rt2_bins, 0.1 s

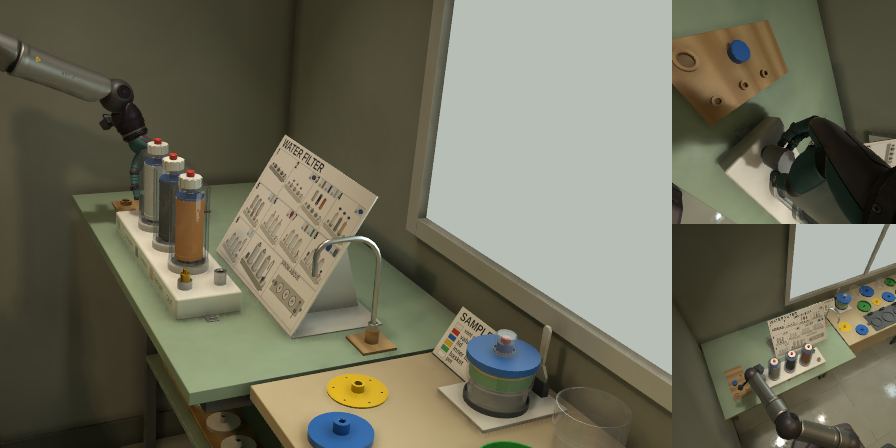R 596 203 87, -25 -46 -85, 94 8 -32, 33, tips 15 22 124, 24 72 125, 6 70 124, -10 40 63, -21 39 57. Base. Camera 90 -1597 744, 46 82 -35, 89 -46 8

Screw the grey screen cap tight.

0 128 128 128 128 128 112 206 127 121 130 129 132 129 128 131 129 128 128 128 128 129 128 128 128 128
